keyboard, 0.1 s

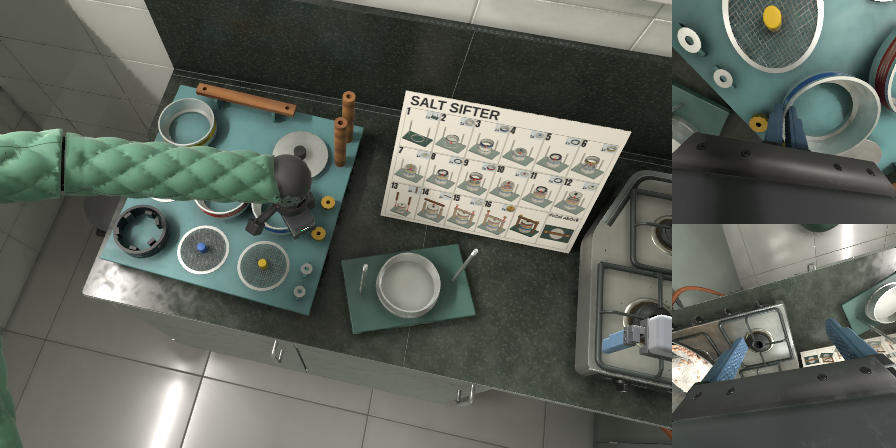R 465 784 109, 0 100 0, -97 0 24, 110. L -85 1006 404, -1 100 0, -49 0 87, 6. Camera 1088, 0 93 38, 100 0 0

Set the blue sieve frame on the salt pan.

L> d2 r19 q1 x5
